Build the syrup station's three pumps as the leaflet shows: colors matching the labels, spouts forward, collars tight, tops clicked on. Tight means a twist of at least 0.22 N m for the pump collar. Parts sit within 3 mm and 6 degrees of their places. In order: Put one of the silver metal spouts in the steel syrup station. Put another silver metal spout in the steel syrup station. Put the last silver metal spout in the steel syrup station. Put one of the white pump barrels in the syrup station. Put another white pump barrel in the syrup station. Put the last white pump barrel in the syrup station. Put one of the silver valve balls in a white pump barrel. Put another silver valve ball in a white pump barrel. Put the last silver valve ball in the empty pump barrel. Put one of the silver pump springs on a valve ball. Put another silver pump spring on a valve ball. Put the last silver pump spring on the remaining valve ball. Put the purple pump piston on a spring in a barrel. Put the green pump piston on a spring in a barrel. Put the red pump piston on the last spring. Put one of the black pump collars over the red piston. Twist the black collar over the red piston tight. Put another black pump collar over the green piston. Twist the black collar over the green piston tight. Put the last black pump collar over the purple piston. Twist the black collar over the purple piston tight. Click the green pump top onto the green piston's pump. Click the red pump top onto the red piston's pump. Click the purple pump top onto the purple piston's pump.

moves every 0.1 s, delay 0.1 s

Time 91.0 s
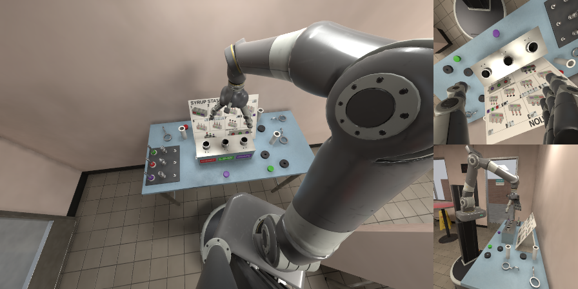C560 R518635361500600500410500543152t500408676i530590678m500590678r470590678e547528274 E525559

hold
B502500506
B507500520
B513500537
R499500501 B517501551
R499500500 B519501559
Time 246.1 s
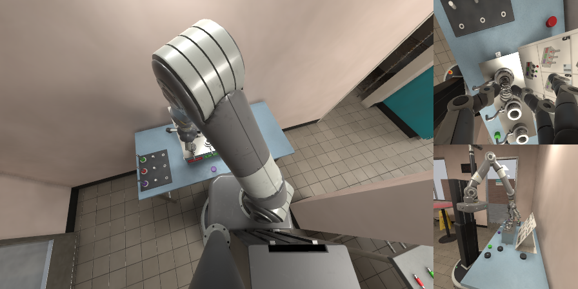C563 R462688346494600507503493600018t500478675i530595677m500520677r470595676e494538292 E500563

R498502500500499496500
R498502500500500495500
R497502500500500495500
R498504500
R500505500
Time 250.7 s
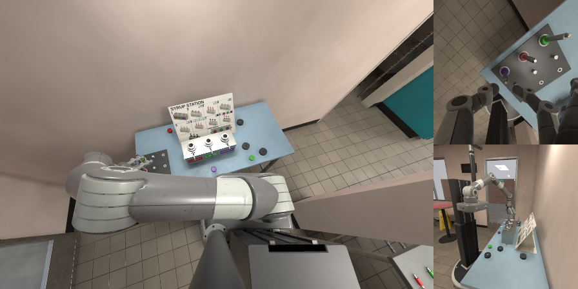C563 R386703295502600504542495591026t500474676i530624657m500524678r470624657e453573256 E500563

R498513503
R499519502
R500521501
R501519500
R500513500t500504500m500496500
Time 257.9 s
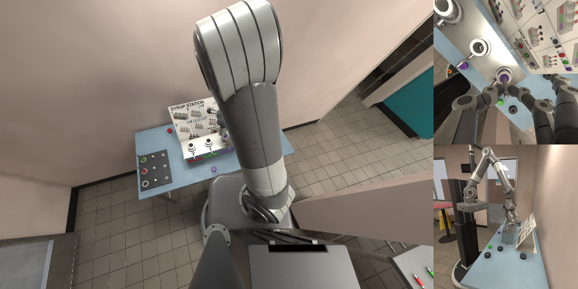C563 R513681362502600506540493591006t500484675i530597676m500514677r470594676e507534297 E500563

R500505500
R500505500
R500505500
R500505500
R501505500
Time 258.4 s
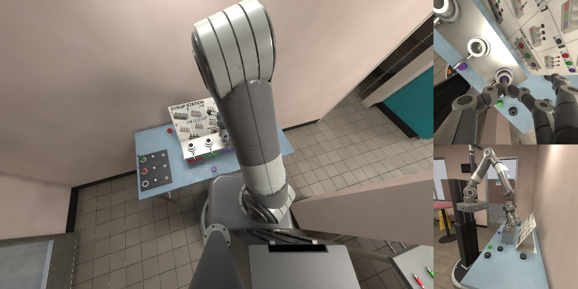C563 R513684362502600506540493591006t500484675i530597676m500514677r470594676e506535300 E500563

R501505500
R500504500
hold
hold
R500500499
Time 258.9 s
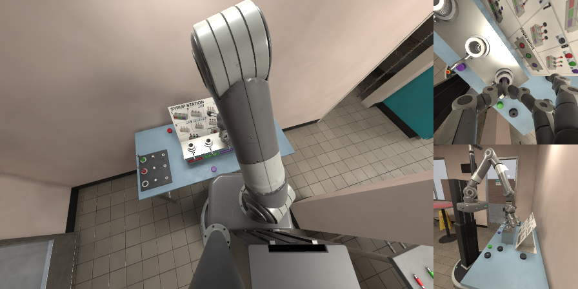C563 R513687362502600506540493591006t500484675i530597676m500514677r470594676e505536301 E500563

hold
Rt500511496m500481492
R500499501t500501500m500498500
Rt500499500m500501500
R500499500t500498500m500502500
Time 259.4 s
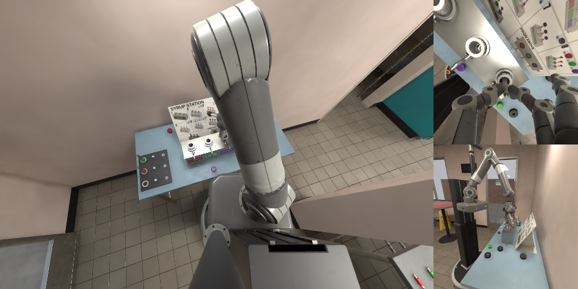C563 R513687362502600507540493591008t500483675i530597676m500515678r470594676e505536301 E500563

Rt500497499m500503499
Rt500494499i500506497m500505499r500507497
Rt500493500i500516491m500506500r500515492
Rt500495501i500521487r500522488
Ri500518487r500517489
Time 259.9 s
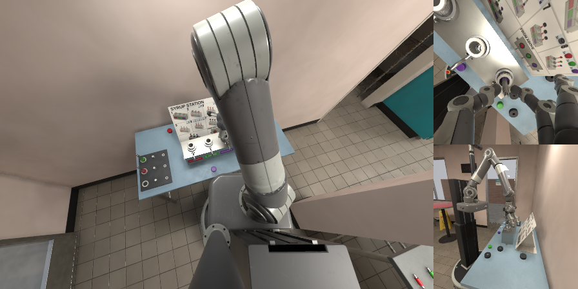C563 R513686362502600507540493591020t500477675i530607671m500521677r470603672e505536301 E500563

R500497500i500511491r500513491
R500491500i500508493r500510492
R500485500
R500479500r500505496
R498477499
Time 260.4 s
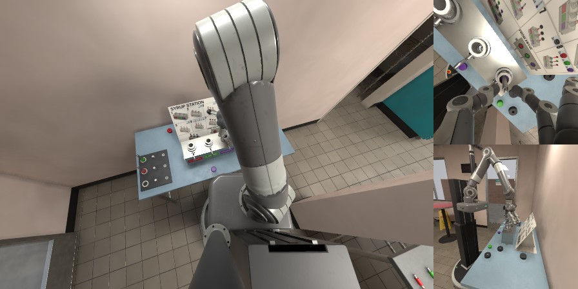C563 R513681362502600507540493591023t500476676i530620661m500522678r470623658e506534298 E500563

R492479498i500505496
R480485496t500498500m500502500
R464494494
R452501492i500501499
R445507490e472509491
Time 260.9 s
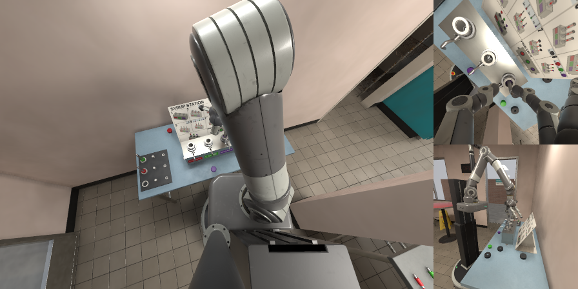C563 R501674360502600507540493591026t500474676i530625657m500524678r470625657e506531290 E500563

R442510489
R440511489
R441513489
R442514489499500501500
R441514489
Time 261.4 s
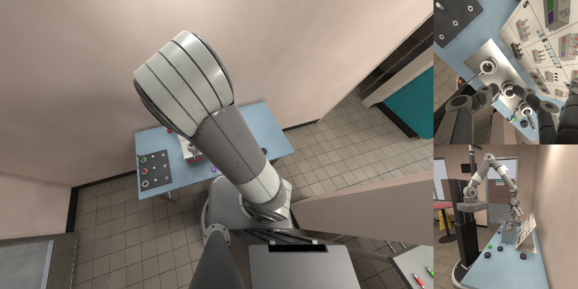C563 R469680354503600506540493591027t500474676i530625657m500524678r470625657e490538285 E500563

R441514489
R442514488
R443514489500500501500e470525492
R442515489
R441515489
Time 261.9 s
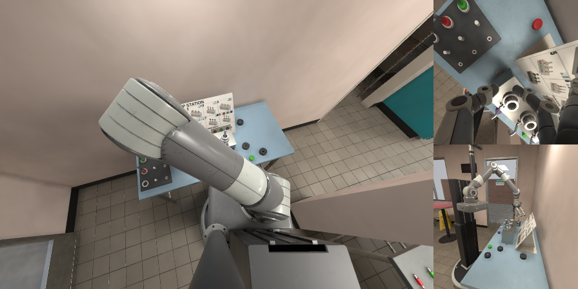C563 R436688348503600505541494591027t500474676i530625657m500524678r470625657e472550282 E500563

R442514489
R443514490500500501500
R442514490
R442515490499500501500
R444514489
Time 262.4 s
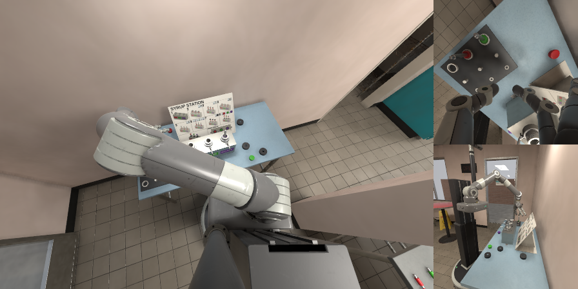C563 R403696342503600504541495591027t500474676i530625657m500524678r470625657e457568279 E500563

R448513491
R454511492
R463509494
R472506496
R483504498
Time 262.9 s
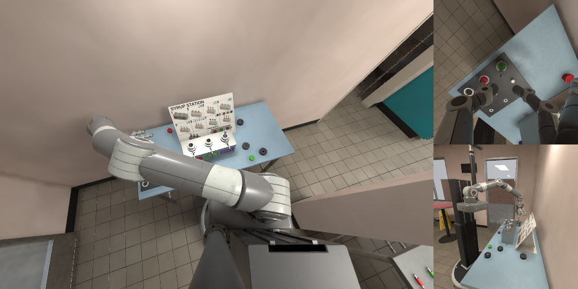C563 R377702337503600504541495591027t500474676i530625657m500524678r470625657e448590281 E500563

R491502499
hold
hold
hold
hold
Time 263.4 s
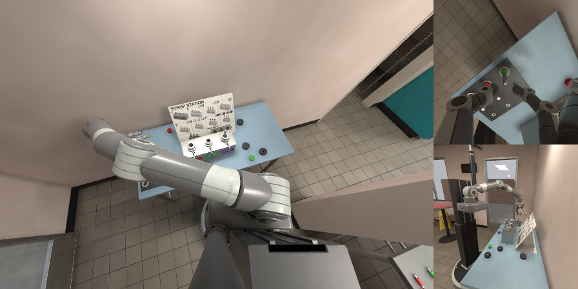C563 R374703336502600504541495591027t500474676i530625657m500524678r470625657e447595282 E500563

hold
R500506501
R500514502
R500520501
R499520500
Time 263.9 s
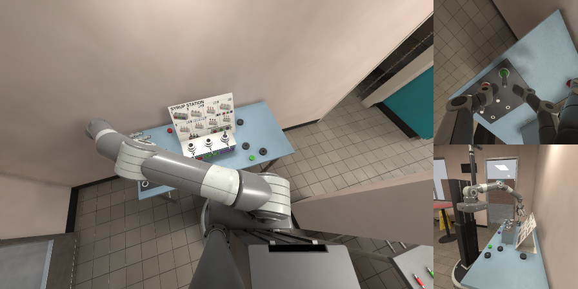C563 R374707337502600504541495591027t500474676i530625657m500524678r470625657e447597283 E500563

R500517500
R500513500500500501500t500504500m500496500
R500507500t500505500
R500503500t500505500m500496500
Rt500505500m500495500
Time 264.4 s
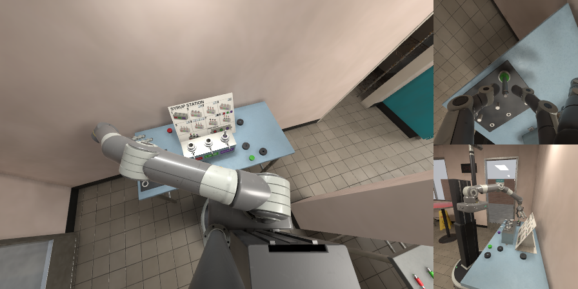C563 R373715337502600504541496591021t500477676i530625657m500521678r470625657e446602284 E500563

Rt500505500
Rt500505500m500495500
Rt500505500m500495500
Rt500505500m500495500
Rt500501500m500499500
Rt500508496i500497503m500487494r500497503
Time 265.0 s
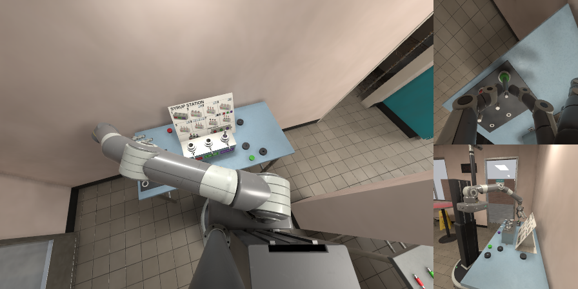C563 R373715337502600504541496591009t500483676i530625657m500516679r470625657e446602285 E500563

Rt500516492i500493506m500475487r500493506
Rt500522489i500493506m500467482r500493506
Ri500492506r500492506
R501498500i500492506r500492506
R501492500i500492506r500492506
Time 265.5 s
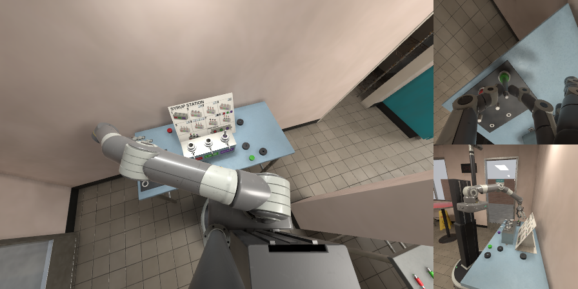C563 R373715337502600504541496591006t500485675i530616664m500514677r470616664e446602285 E500563

R501485500i500492505r500492505e500492493
R507478500i500492505r500492505e502481491
R515472501501500499500i500492505r500493505
R530469504i500492505r500492505
R544469505502499499500i500493504r500495503
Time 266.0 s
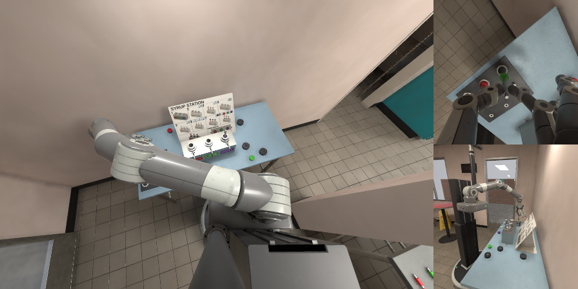C563 R378704338502600505541495591006t500485675i530605672m500514677r470606671e447593281 E500563

R553470506502499499500r500501499
R557471506502499498500r500501499
R559473507503499497500i500498501r500499500
R560474507503500497500
R560475507503500497500i500498501r500497501
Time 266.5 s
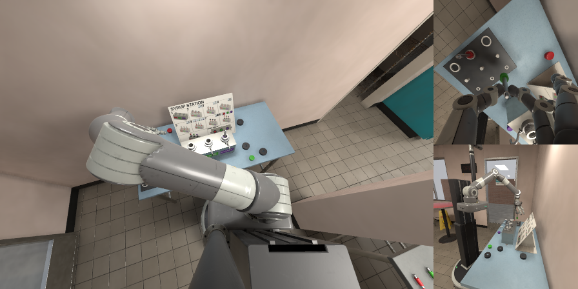C563 R409688341503599510539490591006t500485675i530599675m500514677r470601674e459565275 E500563

R561475507504499497500r500496502
R561476507504499497500
R560476507503499497500i500499500r500496502e530471490
R561477508503500497500
R562479508503500497500
